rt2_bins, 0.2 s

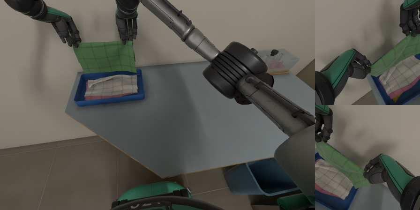R 662 40 218, 0 8 -100, 99 14 1, 0, tips 17 43 123, 21 56 125, 3 48 125, -13 47 122, -28 50 110. L 659 225 217, -1 -9 -100, -99 15 0, 0, tips 15 -43 122, 22 -56 126, 4 -56 125, -12 -49 122, -28 -51 109. Base. Head -9 46. Camera 131 -11 471, 60 -10 -80, -15 -99 2

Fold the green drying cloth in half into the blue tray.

0 128 128 128 128 128 128 255 128 128 128 128 128 128 128 128 128 128 128 128 128 128 128 128 128 128 128 128 128 255 128 128 128 128 128 128 128 128 128 128 128 128 128 128 128 128 128 128 128 128
